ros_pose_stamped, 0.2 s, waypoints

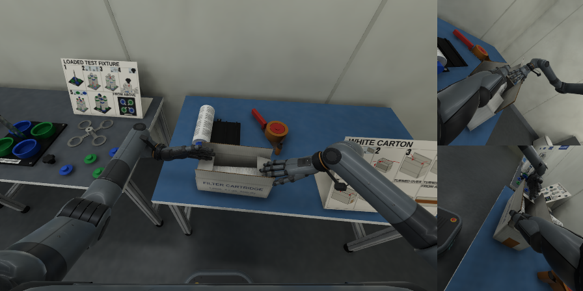R 447 -263 889, -2 -3 -100, 28 96 -3, 29, tips 59 103 74, 33 143 96, 6 155 99, -22 144 97. L 473 95 943, -81 -57 -7, -58 81 8, 28, tips 58 -103 74, 33 -143 96, 6 -153 102, -22 -145 97. Base. Head 0 52. Camera 125 0 1517, 62 0 -78, 0 -100 0
right_pose: {position: {x: 0.4472, y: -0.2628, z: 0.8891}, orientation: {x: -0.143, y: -0.990, z: 0.016, w: 0.007}}
right_gripper: {position: 0.0293}
right_thumb: {thumb_x: 0.0587, thumb_y: 0.1029, thumb_z: 0.0742}
right_index: {index_x: 0.0333, index_y: 0.1427, index_z: 0.0964}
right_middle: {middle_x: 0.0056, middle_y: 0.1547, middle_z: 0.0992}
right_ring: {ring_x: -0.0219, ring_y: 0.1441, ring_z: 0.0969}
left_pose: {position: {x: 0.4734, y: 0.0954, z: 0.9435}, orientation: {x: 0.249, y: -0.689, z: 0.180, w: 0.657}}
left_gripper: {position: 0.0281}
left_thumb: {thumb_x: 0.0575, thumb_y: -0.1033, thumb_z: 0.0738}
left_index: {index_x: 0.0333, index_y: -0.1428, index_z: 0.0964}
left_middle: {middle_x: 0.0056, middle_y: -0.1530, middle_z: 0.1017}
left_ring: {ring_x: -0.0219, ring_y: -0.1446, ring_z: 0.0972}
base: {forward: 0.0000, left: 0.0000, turn_left: 0.000}
head: {pan: 0.001, tilt: 0.902}

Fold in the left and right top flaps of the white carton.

right_pose: {position: {x: 0.4470, y: -0.2625, z: 0.8878}, orientation: {x: -0.142, y: -0.990, z: 0.020, w: 0.009}}
right_gripper: {position: 0.0292}
right_thumb: {thumb_x: 0.0577, thumb_y: 0.1039, thumb_z: 0.0742}
right_index: {index_x: 0.0328, index_y: 0.1419, index_z: 0.0972}
right_middle: {middle_x: 0.0056, middle_y: 0.1537, middle_z: 0.1002}
right_ring: {ring_x: -0.0217, ring_y: 0.1442, ring_z: 0.0968}
left_pose: {position: {x: 0.4733, y: 0.0955, z: 0.9428}, orientation: {x: 0.249, y: -0.687, z: 0.176, w: 0.659}}
left_gripper: {position: 0.0282}
left_index: {index_x: 0.0333, index_y: -0.1429, index_z: 0.0963}
left_middle: {middle_x: 0.0056, middle_y: -0.1531, middle_z: 0.1016}
left_ring: {ring_x: -0.0209, ring_y: -0.1406, ring_z: 0.1012}
head: {pan: 0.001, tilt: 0.904}
